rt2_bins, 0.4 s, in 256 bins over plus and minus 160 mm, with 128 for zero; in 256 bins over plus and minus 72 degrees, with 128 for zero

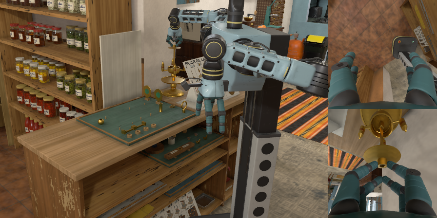R 143 -781 336, -11 -58 -81, 98 -21 2, 16, tips 19 -16 130, 19 16 131, -19 6 128, -19 -6 128. L 262 428 336, 0 0 -100, 0 -100 0, 112, tips 19 66 131, 19 -66 131, -19 -66 131, -19 66 131. Base. Camera 552 1350 751, -15 -92 -37, -99 16 1

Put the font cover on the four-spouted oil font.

0 128 128 80 128 128 128 253 128 128 128 128 128 128 128 128 128 128 128 128 128 128 128 128 128 128 0 128 128 128 128 128 128 128 128 128 128 128 128 128 128 128
